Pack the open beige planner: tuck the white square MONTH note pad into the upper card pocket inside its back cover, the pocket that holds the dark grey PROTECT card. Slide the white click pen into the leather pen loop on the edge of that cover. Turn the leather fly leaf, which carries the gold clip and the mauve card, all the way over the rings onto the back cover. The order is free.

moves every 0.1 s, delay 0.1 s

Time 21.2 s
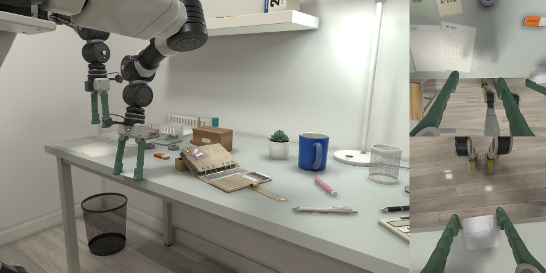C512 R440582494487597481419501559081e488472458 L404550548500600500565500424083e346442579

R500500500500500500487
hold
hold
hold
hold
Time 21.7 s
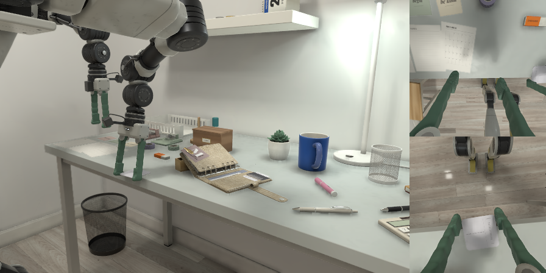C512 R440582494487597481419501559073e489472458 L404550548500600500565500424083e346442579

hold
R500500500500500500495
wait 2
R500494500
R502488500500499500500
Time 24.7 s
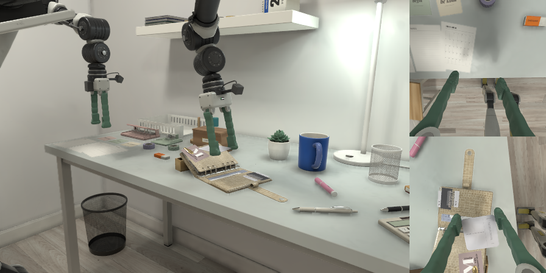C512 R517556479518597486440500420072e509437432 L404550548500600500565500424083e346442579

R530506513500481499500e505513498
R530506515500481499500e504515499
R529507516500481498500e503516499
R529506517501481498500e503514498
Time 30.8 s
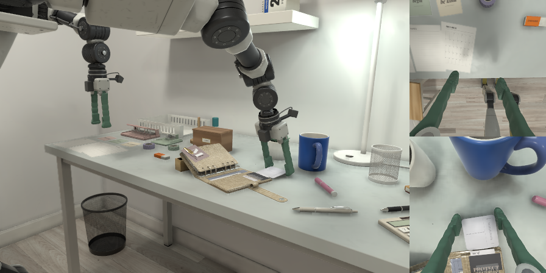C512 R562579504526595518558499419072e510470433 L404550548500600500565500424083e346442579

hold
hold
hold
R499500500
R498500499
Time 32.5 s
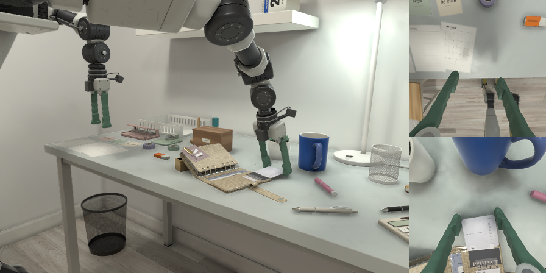C512 R560578502525595517558499419072e511469430 L404550548500600500565500424083e346442579

hold
hold
hold
R502499502500500499500
R506499503
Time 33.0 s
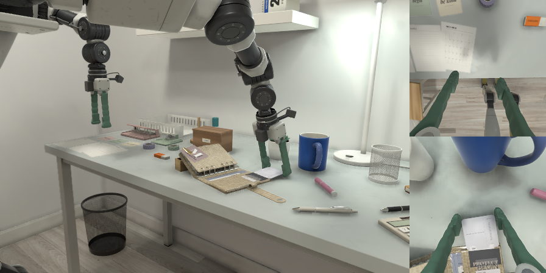C512 R559579502525595517558500419072e512469430 L404550548500600500565500424083e346442579

R508499504501501499500
R507499503501501499500
R505500502501500498500
R503501502502500497500
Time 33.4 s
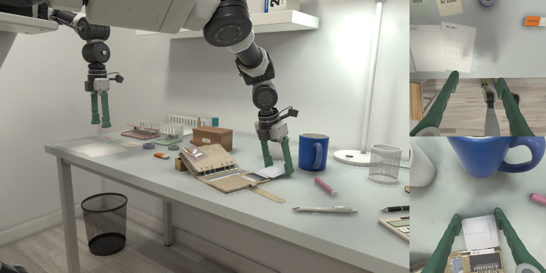C512 R562578503526595518558500418072e511469431 L404550548500600500565500424083e346442579

hold
hold
hold
R500501500499500501500
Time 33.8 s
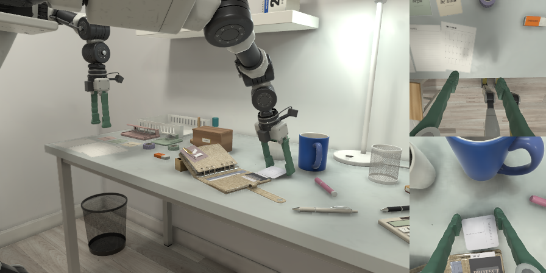C512 R563578504529594520557500418072e511470430 L404550548500600500565500424083e346442579

R499502499499500502500
R499502499499500502500
R499502499499500502500
R498501499
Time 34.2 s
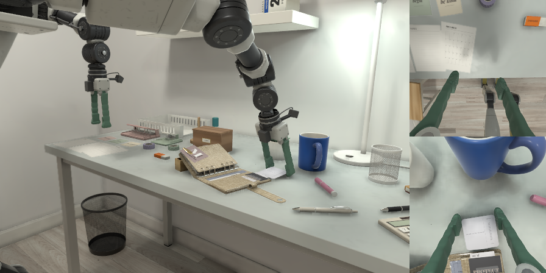C512 R563579503527595519558500418072e511470431 L404550548500600500565500424083e346442579

R497500498499500500500
R496500498
R497500498
R497501498
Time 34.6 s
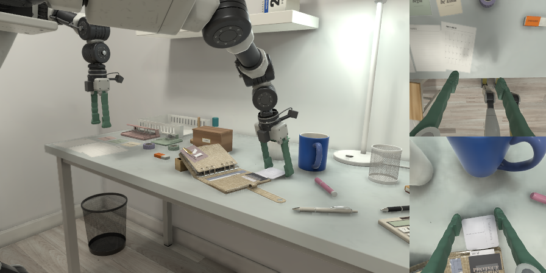C512 R562579503526595517557499418072e511470431 L404550548500600500565500424083e346442579

R497501497
R497500498
hold
R500499500501500501500
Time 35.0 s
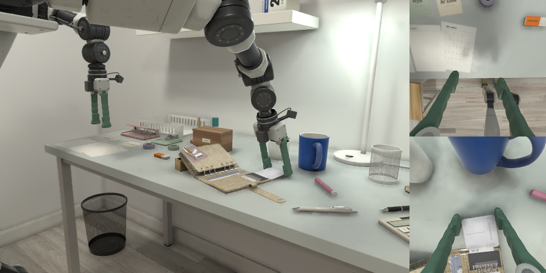C512 R560579502526595517557499418072e512469430 L404550548500600500565500424083e346442579

R500499500503500501500
R500498500503500502500
R500498500503499502500
R501498500503499501500
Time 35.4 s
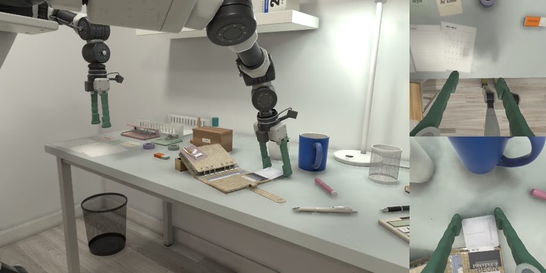C512 R560579502524595520558503418072e513469427 L404550548500600500565500424083e346442579

R500499500
R500498500501500500500
R500497500
hold
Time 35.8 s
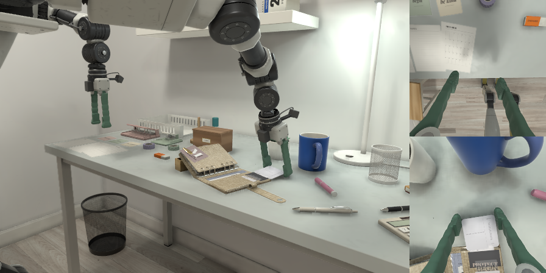C512 R560578502523595523558506419072e514469425 L404550548500600500565500424083e346442579

R500498500
hold
hold
hold
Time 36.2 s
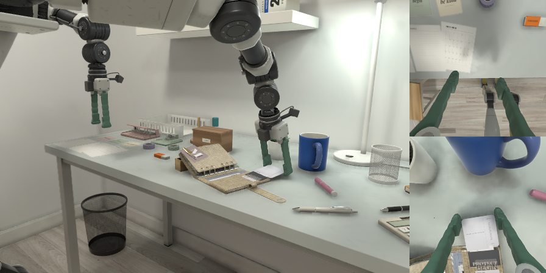C512 R560577502523594523558506419072e515468424 L404550548500600500565500424083e346442579

R501501501498500499500
R503502502497501499500
R504503503496501499500
R505502503496500499500
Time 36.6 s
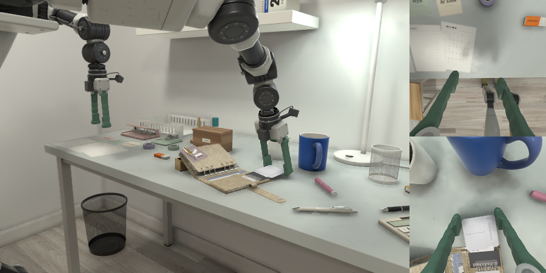C512 R561578502524595521558504418072e513469427 L404550548500600500565500424083e346442579

R506501504497500500500
R506501504
R503501502499500500500
hold
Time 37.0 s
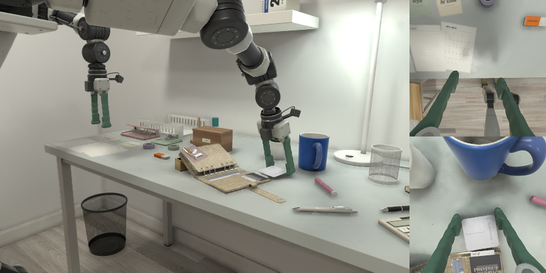C512 R563578504524596517558500418072e509471434 L404550548500600500565500424083e346442579

hold
hold
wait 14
R500501500
R499502499
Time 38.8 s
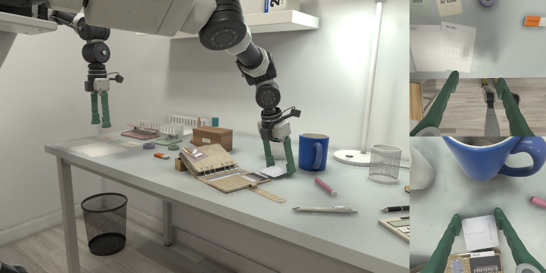C512 R563578504524596517558500418072e509471435 L404550548500600500565500424083e346442579

R498503499501501499500
R499503498
R498502498
R498501498
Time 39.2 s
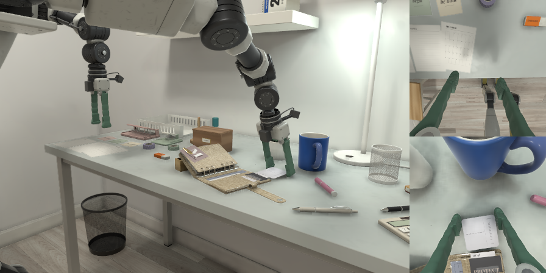C512 R563579504525595517557500418072e509471433 L404550548500600500565500424083e346442579

R496501497
R495501497
R495501496
R495501497
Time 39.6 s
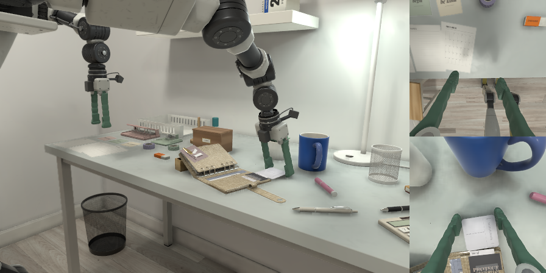C512 R562579502525595517557500418072e511470431 L404550548500600500565500424083e346442579

R497500498
R499499499
hold
R500499500
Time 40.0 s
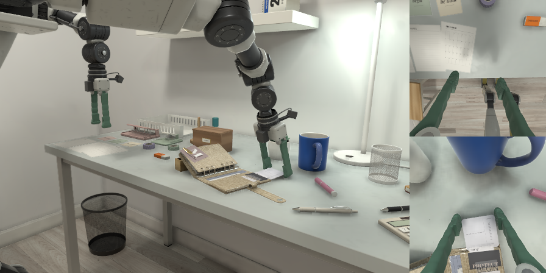C512 R560579501525595517557500418072e512470430 L404550548500600500565500424083e346442579

R500499500
R500499500
R500499500
R500499500
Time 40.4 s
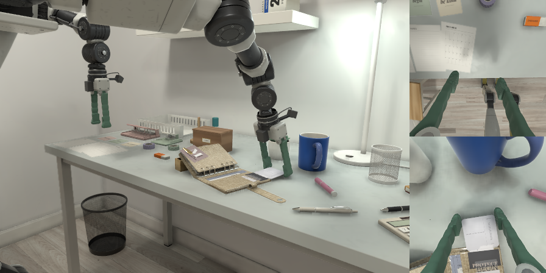C512 R560579501525595517557500418072e512469430 L404550548500600500565500424083e346442579

R500499500
R500499500
hold
hold
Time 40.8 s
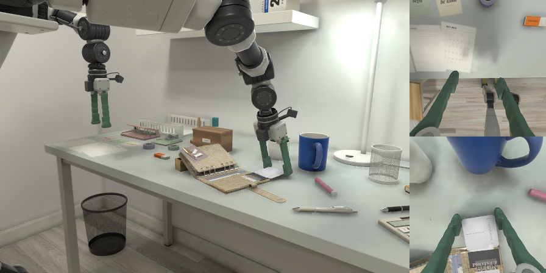C512 R560578501525595517557500418072e512469429 L404550548500600500565500424083e346442579

hold
R503500503
R506499505500501500500
R506497502499504501500
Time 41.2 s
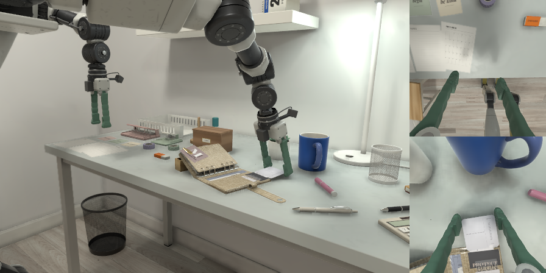C512 R561578502525595517557500418072e512469430 L404550548500600500565500424083e346442579

R506495498498508502500
R504495494499512502500
R501497491499516501500
R500499489499517501500 L500500500
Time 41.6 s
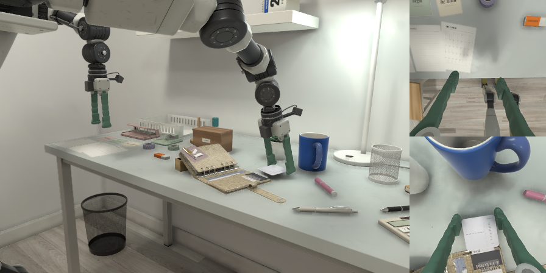C512 R563577501525596513547500412072e509470434 L404550548500600500565500424083e346442579

R499500489499518501500
R499500488500518501500
R499499489500517501500
R500499488500517501500
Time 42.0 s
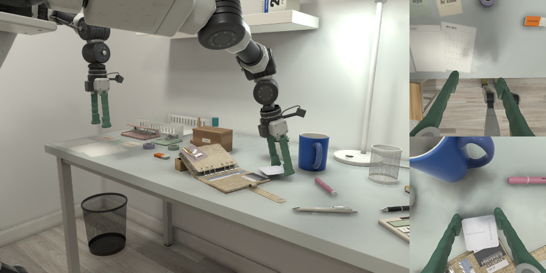C512 R563576497526596506522500402072e509471435 L404550548500600500565500424083e346442579

R499500488499518501500
R499500488499518501500
R498500489499517501500
R497500489499517500500
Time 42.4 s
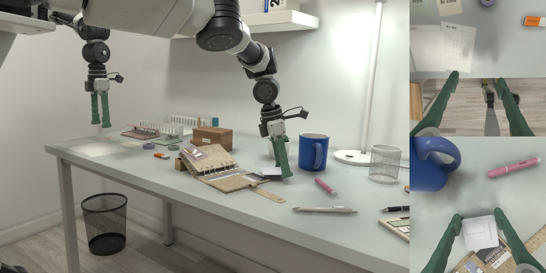C512 R563576492525597499495500400072e507472436 L404550548500600500565500424083e346442579

R495500490500518500500
R494500491499518501500
R493501491499517501500
R492501492499517500500
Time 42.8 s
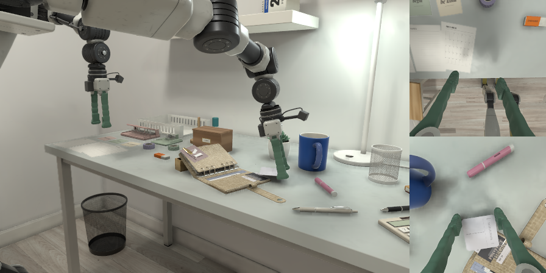C512 R561576487523597492469499405072e506474438 L404550548500600500565500424083e346442579

R493501491499518500500
R492501491499518501500
R492501491499517501500
R492501491499517500500e495500507
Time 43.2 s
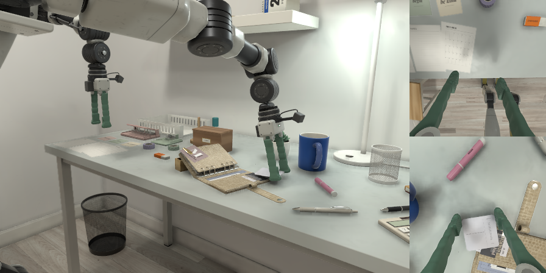C512 R558577483519597485445498417072e503476442 L404550548500600500565500424083e346442579

R492501492499517500500e495499507
R493501492499516500500e493501508
R493502493499515501500e492502508
R495503495500510501500e495503505
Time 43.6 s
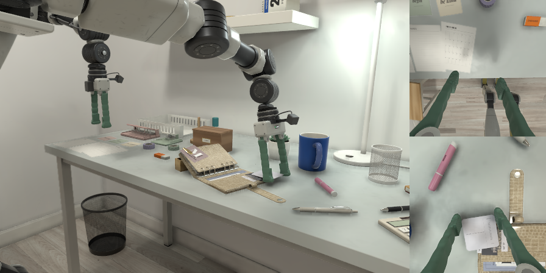C512 R555577480514597480426497433072e500476445 L404550548500600500565500424083e346442579

R498503497500505500500
R498504499500504500500
R498505499500503500500
hold
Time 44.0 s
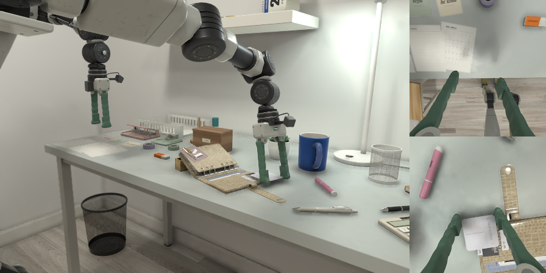C512 R553579478511597478418496442072e498478447 L404550548500600500565500424083e346442579

hold
hold
R500500499500500500510
R500500499500500500509
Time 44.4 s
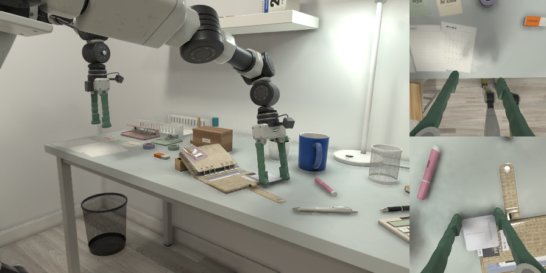C512 R553579478511597478418497443072e498478447 L404550548500600500565500424083e346442579

hold
hold
hold
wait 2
R500499500e502496498
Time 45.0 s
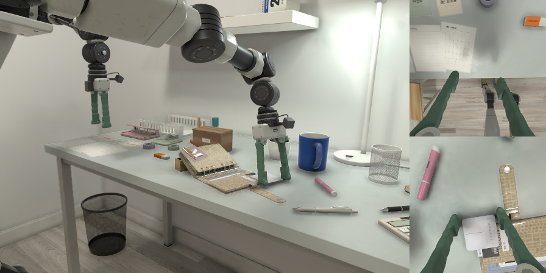C512 R553579478511597478418497443082e498478446 L404550548500600500565500424083e346442579

R500497501e505492496
R500490501e508487494
R499486501500499500500
R501488502501493500500
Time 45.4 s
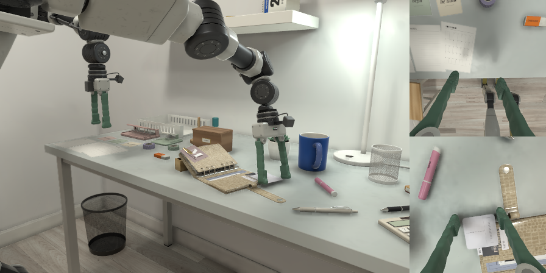C512 R553577478511597478418497443082e500475445 L404550548500600500565500424083e346442579

R501495503501485501500
R501498504501482501500
R501498505501481501500
R501499506501481500500
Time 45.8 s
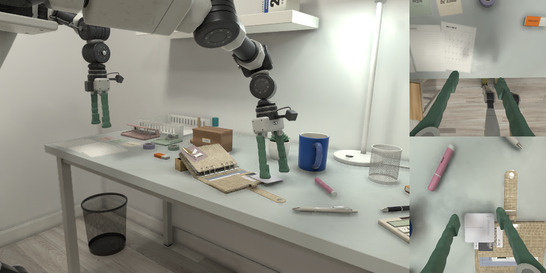C512 R553574479515597481430497429082e506469439 L404550548500600500565500424083e346442579

R501499505502481500500
R501499505502482500500
R501499505501482501500
R501499505501481501500
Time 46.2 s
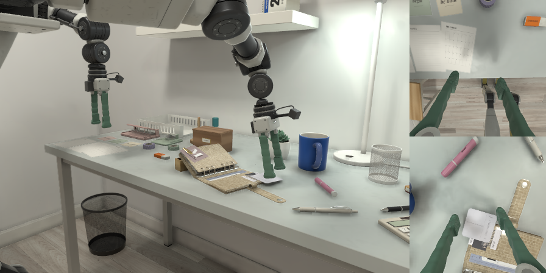C512 R554573482519597488453498412082e510466433 L404550548500600500565500424083e346442579

R501498505501481500500
R501499505501482500500
R500500505501482501500
R500501505501481501500
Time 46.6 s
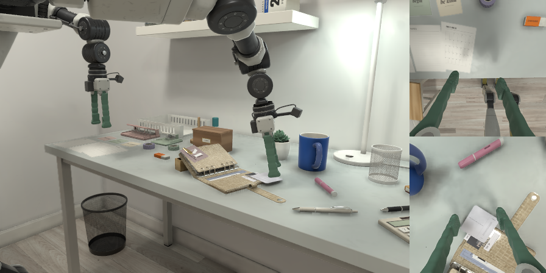C512 R554573484521598495479499402082e513463429 L404550548500600500565500424083e346442579

R501501505500481500500
R501502505500481500500
R500501505500482501500
R500501505500482501500
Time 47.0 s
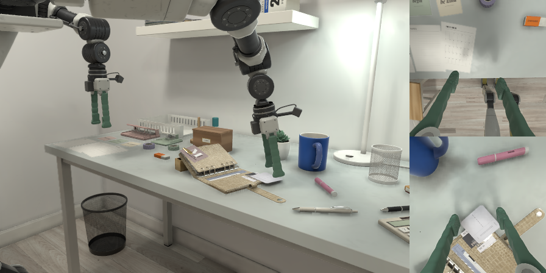C512 R554574486521598501508499400082e514461426 L404550548500600500565500424083e346442579

R501501505500481500500
R501502505500481500500
R500502505500482501500
R500501505500482501500
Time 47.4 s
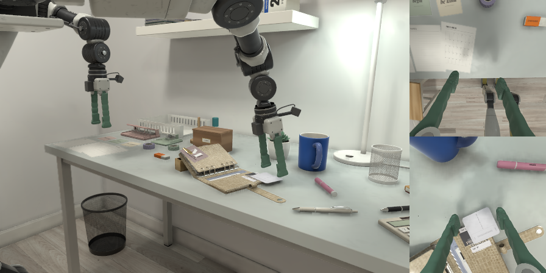C512 R554574488519598506536499407082e515460425 L404550548500600500565500424083e346442579

R500501505501483501500
R501501502501489500500
hold
hold
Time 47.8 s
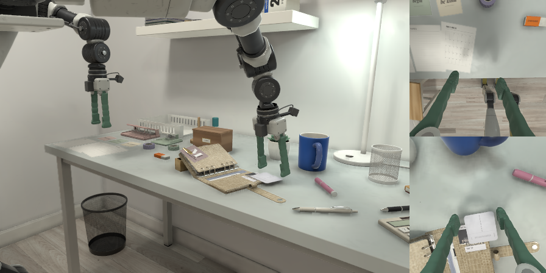C512 R554575490516598511556500417082e515460424 L404550548500600500565500424083e346442579

R499499501
hold
R500500500
R500504499500500501500
